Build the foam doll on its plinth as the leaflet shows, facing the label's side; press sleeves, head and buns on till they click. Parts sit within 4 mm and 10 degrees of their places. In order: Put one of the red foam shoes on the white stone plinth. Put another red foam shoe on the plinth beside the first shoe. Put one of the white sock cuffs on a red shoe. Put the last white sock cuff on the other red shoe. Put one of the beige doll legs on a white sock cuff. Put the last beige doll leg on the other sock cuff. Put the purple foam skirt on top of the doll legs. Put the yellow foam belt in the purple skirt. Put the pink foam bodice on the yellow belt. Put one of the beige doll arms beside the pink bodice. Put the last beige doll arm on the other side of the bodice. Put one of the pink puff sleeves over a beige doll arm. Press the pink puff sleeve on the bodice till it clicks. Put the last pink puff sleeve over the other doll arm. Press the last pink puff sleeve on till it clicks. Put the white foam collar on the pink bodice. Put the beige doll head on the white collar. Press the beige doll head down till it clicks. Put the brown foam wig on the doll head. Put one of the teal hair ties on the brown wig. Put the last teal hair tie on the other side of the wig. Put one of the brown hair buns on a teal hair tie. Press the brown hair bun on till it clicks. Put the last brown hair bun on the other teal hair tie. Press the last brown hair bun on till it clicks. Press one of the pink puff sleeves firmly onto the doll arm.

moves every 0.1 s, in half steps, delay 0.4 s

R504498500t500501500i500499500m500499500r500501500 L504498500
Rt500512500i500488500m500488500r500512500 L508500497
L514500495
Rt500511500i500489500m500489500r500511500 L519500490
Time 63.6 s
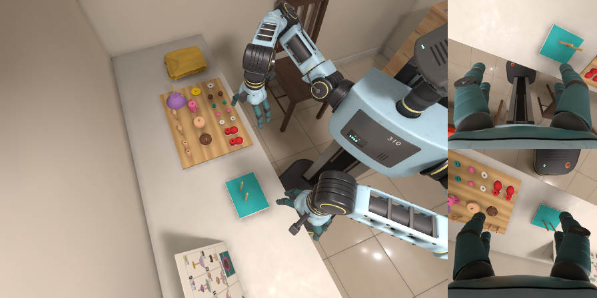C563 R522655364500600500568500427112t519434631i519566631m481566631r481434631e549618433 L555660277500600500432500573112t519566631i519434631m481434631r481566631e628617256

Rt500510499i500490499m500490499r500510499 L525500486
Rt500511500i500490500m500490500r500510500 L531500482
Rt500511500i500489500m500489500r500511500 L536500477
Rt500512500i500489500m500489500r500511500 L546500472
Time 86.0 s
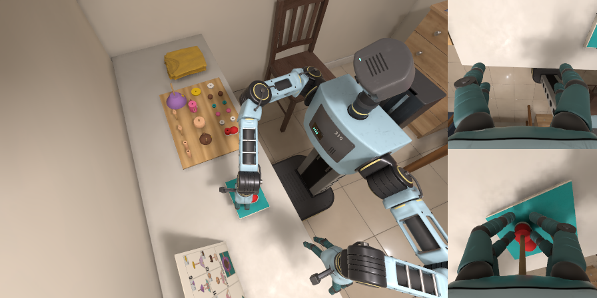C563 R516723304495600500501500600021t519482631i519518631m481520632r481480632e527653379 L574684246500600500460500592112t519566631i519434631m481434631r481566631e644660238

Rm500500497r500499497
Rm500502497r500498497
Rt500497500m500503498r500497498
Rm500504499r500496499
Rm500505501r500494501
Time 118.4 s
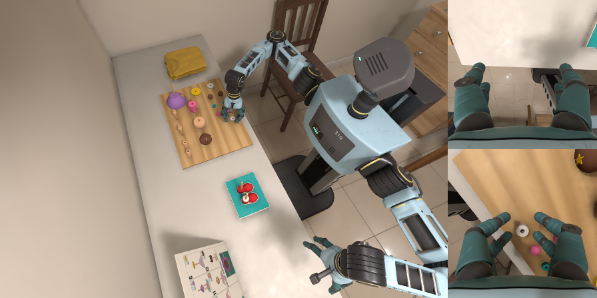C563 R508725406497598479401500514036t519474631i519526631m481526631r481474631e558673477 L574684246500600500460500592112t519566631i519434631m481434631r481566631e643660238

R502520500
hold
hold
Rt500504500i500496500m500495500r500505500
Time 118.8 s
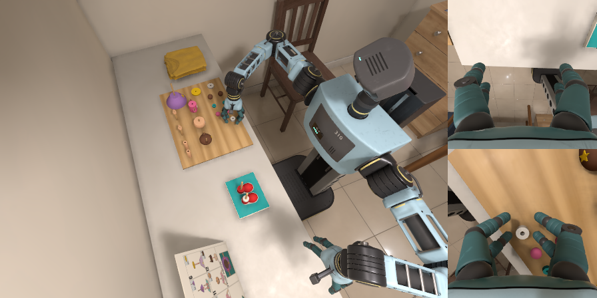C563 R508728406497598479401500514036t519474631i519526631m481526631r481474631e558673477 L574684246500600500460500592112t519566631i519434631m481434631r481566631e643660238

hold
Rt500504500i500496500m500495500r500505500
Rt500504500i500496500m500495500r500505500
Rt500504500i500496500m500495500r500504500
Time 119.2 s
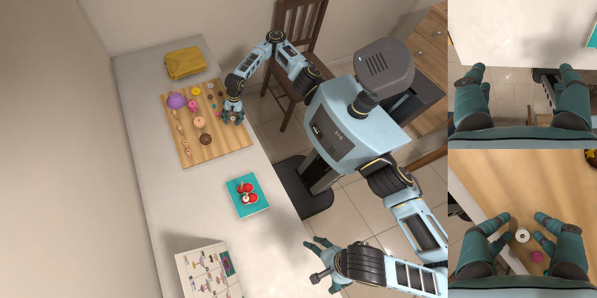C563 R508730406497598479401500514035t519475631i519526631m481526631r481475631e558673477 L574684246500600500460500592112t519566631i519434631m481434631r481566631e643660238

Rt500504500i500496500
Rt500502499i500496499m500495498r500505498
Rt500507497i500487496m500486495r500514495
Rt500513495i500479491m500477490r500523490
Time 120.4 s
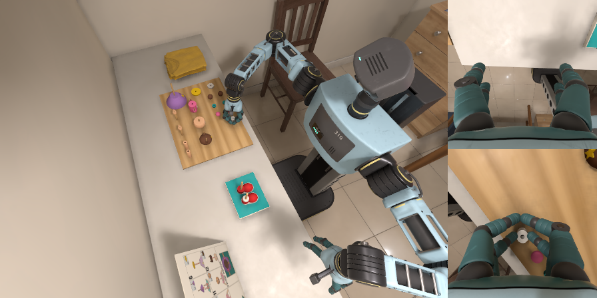C563 R508730406497598479401500514009t519486630i519511629m481517631r481483631e558673477 L574684246500600500460500592112t519566631i519434631m481434631r481566631e643660238

R500460498r500501499
R501430480500496500500m500499500
R501414458500492500500
R500412426500484500500r500502499
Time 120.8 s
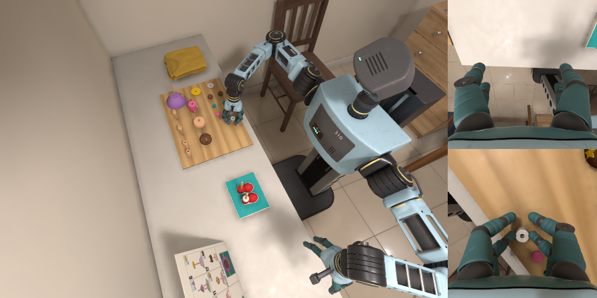C563 R508729406497598479401500514018t519483631i519517631m481518631r481481632e558673477 L574684246500600500460500592112t519566631i519434631m481434631r481566631e643660238

R499424398500478500500 L502500500
R499436380500472500500m500498499r500502500e402432429
R500442370500470500500r500502500
R500446368498470500500
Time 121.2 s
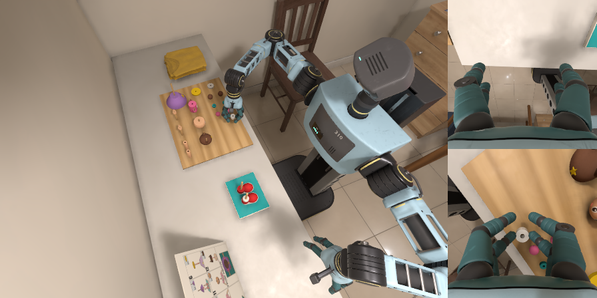C563 R507718401498598479401500510018t519483631i519517631m481519632r481481631e553670475 L574684246500600500460500592112t519566631i519434631m481434631r481566631e643660238

R500448366498470500500m500498499
R500448366498470500500
R500448366498470500500r500503499
R500450366498470502500e447450380
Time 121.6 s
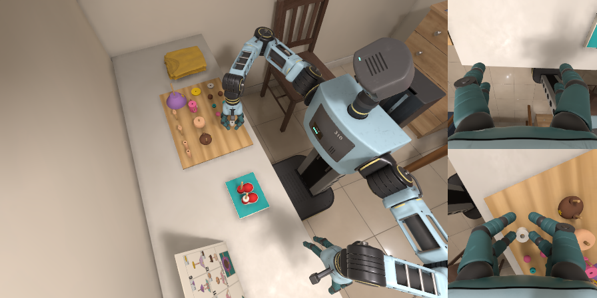C563 R507708381501598480400500495018t519483631i519517631m481518631r481481631e537659462 L574684246500600500460500592112t519566631i519434631m481434631r481566631e643660238

R502454366498470502500m500497499e456458375
R508460366498474502500e466462373
R516468366496478500500e476470375
R524478371496484500500
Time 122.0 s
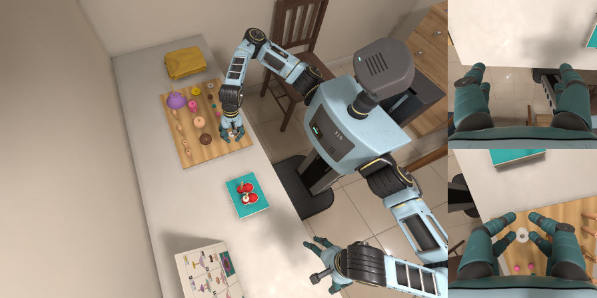C563 R506699358505598481403501476018t519483631i519517631m481518631r481482631e526650444 L574684246500600500460500592112t519566631i519434631m481434631r481566631e644660238

R532488375496488500500m500497500r500503500
R537496381498492502500
R539502389r500504499
R535506411r500504499
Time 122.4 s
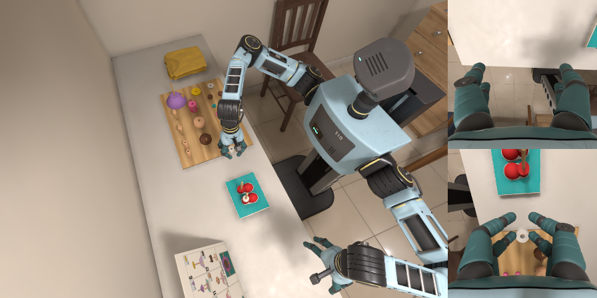C563 R508694339508598481406501466018t519483631i519517631m481518631r481482631e521644424 L574684246500600500460500592112t519566631i519434631m481434631r481566631e644660238

R528506435
R517504462m500496499
hold
hold
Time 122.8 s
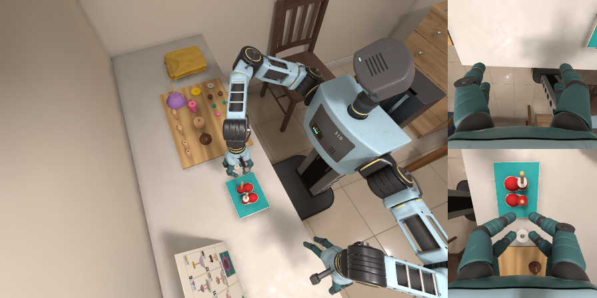C563 R514694321508598482407501462018t519483631i519517631m481518632r481482631e521644407 L574684246500600500460500592112t519566631i519434631m481434631r481566631e644660238

hold
hold
hold
Rm500496498
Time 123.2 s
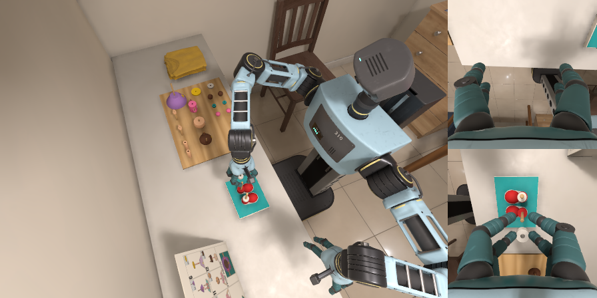C563 R516694316508598481407500462018t519483631i519517631m481518632r481482631e522644402 L574684246500600500460500592112t519566631i519434631m481434631r481566631e644660238

R500500504r500504498
hold
hold
Rm500496499
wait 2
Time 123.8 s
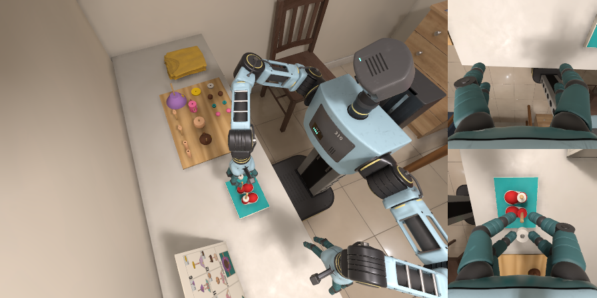C563 R516695316508598481407500462018t519483631i519517631m481518631r481482631e522644402 L574684246500600500460500592112t519566631i519434631m481434631r481566631e644660238

hold
Rr500503499
hold
hold
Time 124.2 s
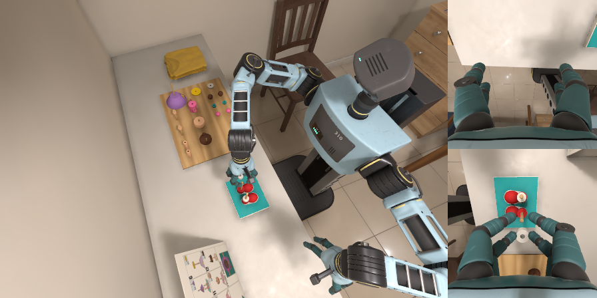C563 R516695316508598481407500462018t519483631i519517631m481518631r481483631e522644402 L574684246500600500460500592112t519566631i519434631m481434631r481566631e644660238

R506500494
R510504484
R515506476r500503499
R515508476r500504500
R510510484
R506514492m500496500
R502518500
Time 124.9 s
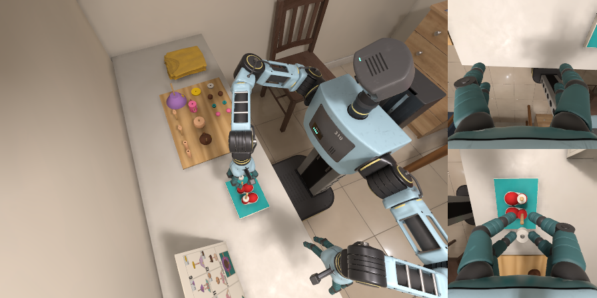C563 R517695313508598481407500462018t519483631i519517631m481518631r481482631e522644400 L574684246500600500460500592112t519566631i519434631m481434631r481566631e644660238

R502524502
R502534502m500496499e498506500
R502546502
R502562504
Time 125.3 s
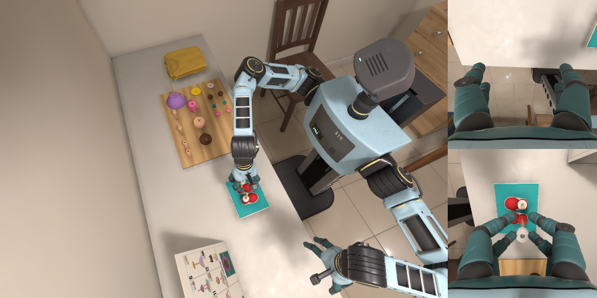C563 R518698311508598481407500462018t519483631i519517631m481518632r481482632e522645398 L574684246500600500460500592112t519566631i519434631m481434631r481566631e644660238

R500574504
R500580504m500496498r500503498
R502578504
R502562502
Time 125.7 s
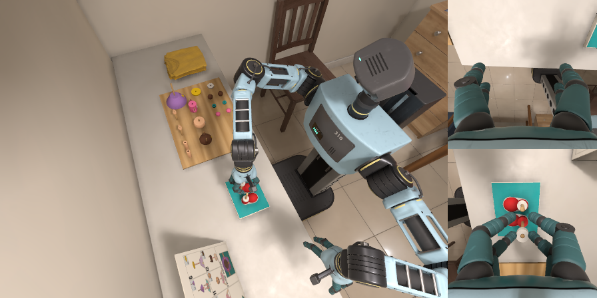C563 R518704311508598481407500462018t519483631i519517631m481518632r481483632e521647398 L574684246500600500460500592112t519566631i519434631m481434631r481566631e644660238

R502544502
R502524502
Rr500504499
hold
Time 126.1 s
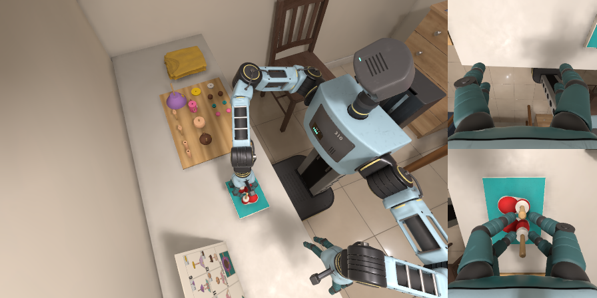C563 R518717311508598481407500462018t519483631i519517631m481517631r481482631e520652398 L574684246500600500460500592112t519566631i519434631m481434631r481566631e644660238

hold
hold
Rt500493500i500507500m500503499r500497499
Rt500491500i500509500m500507499r500493500
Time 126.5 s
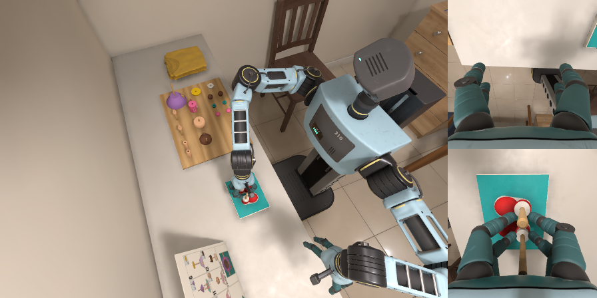C563 R518720311508598481407500462018t519483631i519517631m481517631r481482631e520653397 L574684246500600500460500592112t519566631i519434631m481434631r481566631e644660238

Rm500508499r500492500
Rm500507500
Rm500504501
hold
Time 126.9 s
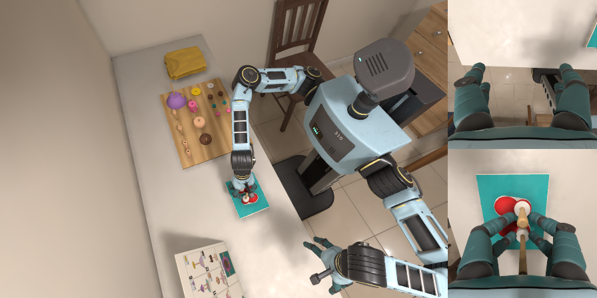C563 R518720311508598481407500462028t519478631i519522631m481520630r481480630e520653397 L574684246500600500460500592112t519566631i519434631m481434631r481566631e644660238

R500496502
R500480504
R498460510
R487446538
R474442569
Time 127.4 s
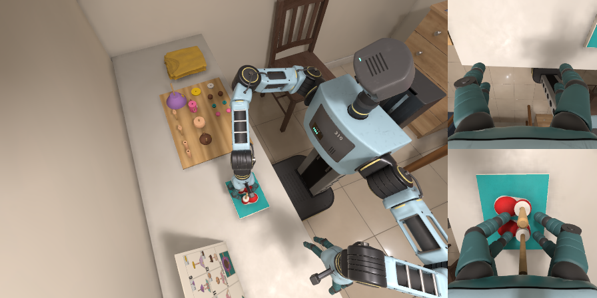C563 R518720311508598481407500462036t519474631i519526631m481526631r481475631e520653397 L574684246500600500460500592112t519566631i519434631m481434631r481566631e644660238

R461450603e493482596
R451460617498504498500t500501500i500498500m500498500r500501500e497486608
R445472604496516498500i500499500m500499500r500500501
R442482578492530496500m500499500r500501500
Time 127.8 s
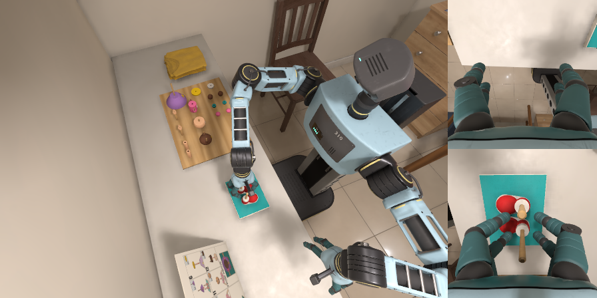C563 R517714314507598480407500462036t519474631i519526631m481526631r481475631e519650402 L574684246500600500460500592112t519566631i519434631m481434631r481566631e644660238

R444490552490540496500r500500501
R445494534488546496500i500499500m500498500r500502500
R447496526488548498500i500499500m500499500r500501500
R449496525486548500500t500501500m500499500r500502500
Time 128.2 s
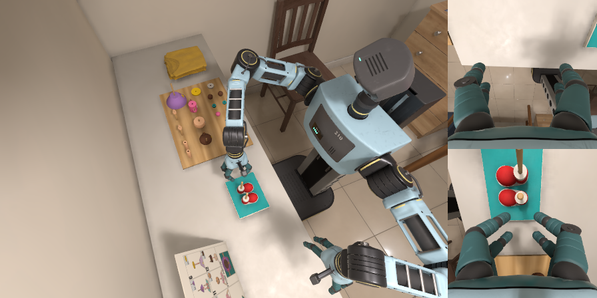C563 R509708330507597478406499467034t519475631i519525631m481525631r481475631e519649419 L574684246500600500460500592112t519566631i519434631m481434631r481566631e644660238

R449498525486548500500r500499500
R449498527486548502500
R449496525486548502500r500499500
R451496525486550504500i500499500m500499500r500502500e509496530
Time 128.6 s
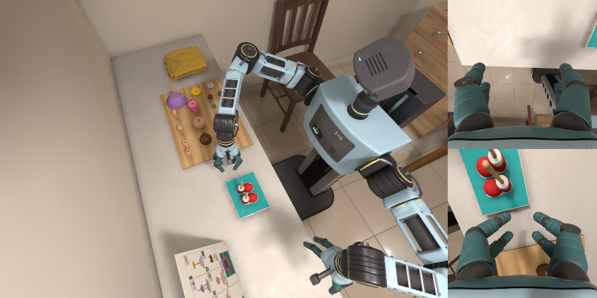C563 R500707335503596471400500491034t519475631i519525631m481524631r481476631e520650426 L574684246500600500460500592112t519566631i519434631m481434631r481566631e644660238

R451496525486550504500r500501500e509494526
R451496525486550506500r500502500
R453496527488548506500t500501500r500500499
R453496527488548508500t500501500i500499500m500499500r500501500
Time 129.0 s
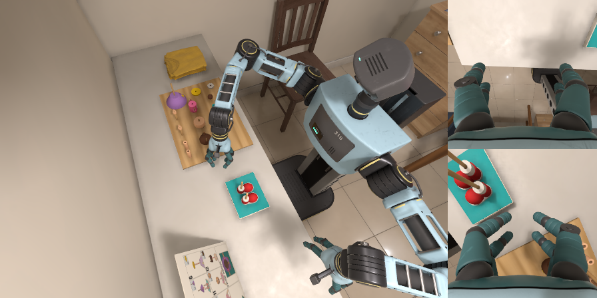C563 R492706339494593464401500517032t519476631i519524631m481524631r481475631e521651432 L574684246500600500460500592112t519566631i519434631m481434631r481566631e644660238

R453496527488548508500
R455496525488548508500i500499500m500499500r500501500
R455496525488548510500
R453496525490550510500i500499500m500499500r500501500
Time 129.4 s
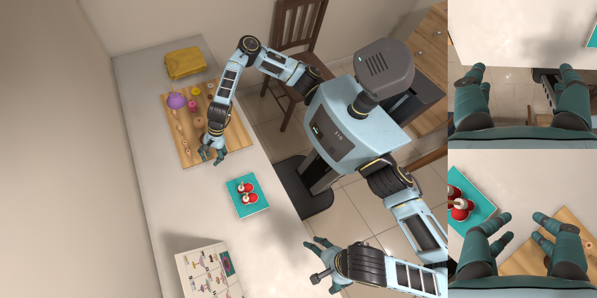C563 R482706343480590461411500546031t519476631i519523631m481523631r481477631e522650436 L574684246500600500460500592112t519566631i519434631m481434631r481566631e644660238

R455496525490550512500t500501500r500500501
R455496525492550512500t500501500r500501500
R455498525492548512500t500504499i500494498m500494498r500506498e500488490
R451502527492548512500t500501500i500500501m500500501r500500499
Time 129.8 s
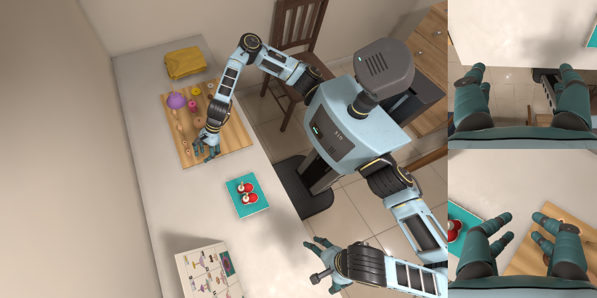C563 R476705347467586462424500565030t519477631i519523631m481523631r481477631e523650438 L574684246500600500460500592112t519566631i519434631m481434631r481566631e644660238

R441518530494542512500i500501500m500501500r500499500
R431532536496536510500
R435540532498524508500
R449536527t500499500
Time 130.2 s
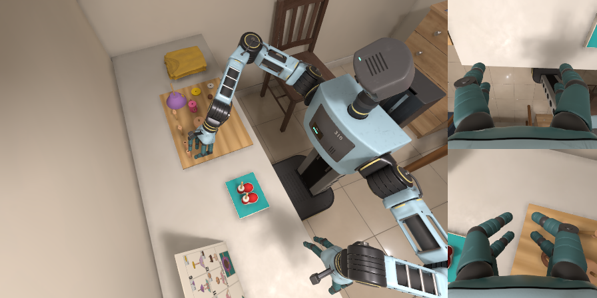C563 R467705351451582470447500585024t519479630i519520630m481520630r481481630e524648437 L574684246500600500460500592112t519566631i519434631m481434631r481566631e644660238

R470526517
R486512510500502502500
hold
hold
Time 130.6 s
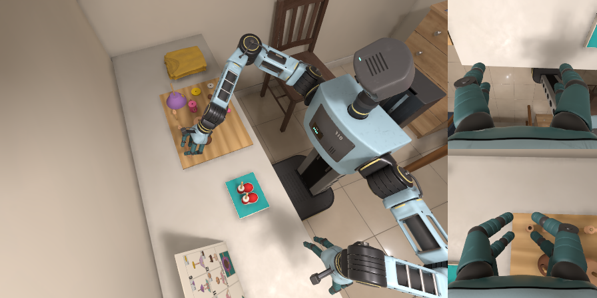C563 R457710355444579476461500592027t519479631i519522631m481522631r481478631e522650435 L574684246500600500460500592112t519566631i519434631m481434631r481566631e644660238

hold
hold
hold
hold
